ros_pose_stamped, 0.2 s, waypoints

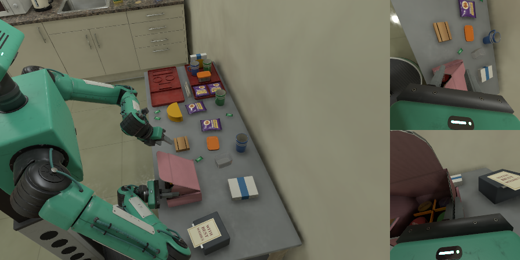R 418 -183 94, 94 -27 -21, -29 -96 -4, 2. L 455 -3 225, 51 5 -86, 68 -63 37, 50. Base. Camera 308 -707 1045, 27 63 -73, 90 -44 -5
right_pose: {position: {x: 0.4179, y: -0.1833, z: 0.0936}, orientation: {x: 0.766, y: -0.125, z: 0.626, w: 0.076}}
right_gripper: {position: 0.0022}
left_pose: {position: {x: 0.4547, y: -0.0027, z: 0.2247}, orientation: {x: 0.868, y: 0.419, z: 0.250, w: 0.092}}
left_gripper: {position: 0.0503}
base: {forward: 0.0000, left: 0.0000, turn_left: 0.000}

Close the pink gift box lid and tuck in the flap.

right_pose: {position: {x: 0.4182, y: -0.1838, z: 0.0934}, orientation: {x: 0.765, y: -0.127, z: 0.627, w: 0.076}}
right_gripper: {position: 0.0000}
left_pose: {position: {x: 0.4495, y: -0.0404, z: 0.2355}, orientation: {x: 0.846, y: 0.482, z: 0.205, w: 0.097}}
base: {forward: 0.0000, left: 0.0002, turn_left: 0.000}
